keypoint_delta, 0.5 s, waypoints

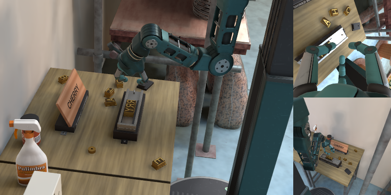R 6 868 1423, 6 84 53, 91 -27 32, 40, tips 0 -28 153, 25 14 153, -25 14 152. Camera 1791, 4 56 83, 100 -6 0

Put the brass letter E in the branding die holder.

R533497495471519415440529477t500500500i500500500m500500500
